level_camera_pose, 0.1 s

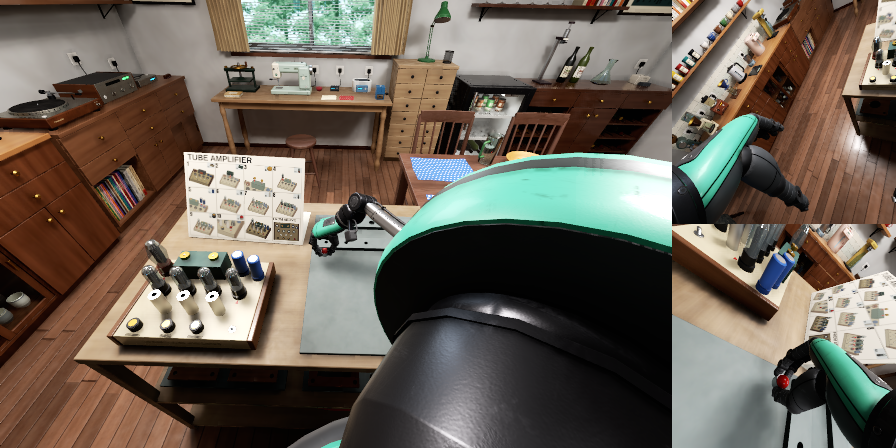R -27 598 549, 0 100 2, -99 0 16, 14, tips 15 31 124, 25 59 125, 6 62 125, -10 40 61, -21 40 55. L -496 167 -209, 0 100 0, 77 0 -64, 96, tips 15 12 123, 21 -106 124, 4 -106 125, -13 -107 122, -28 -104 102. Base. Head -50 40. Camera 661, 1 66 75, 100 -2 0
R493649387500600502401500516014t500500500i500500500m500500500r500500500l500500500 L376542198500600500577500436096t500500500i500500500m500500500r500500500l500500500 B500500500 E500500

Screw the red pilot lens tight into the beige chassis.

R491647381500600501405499533000t502514496i498492497m500494497r500500498l500500499
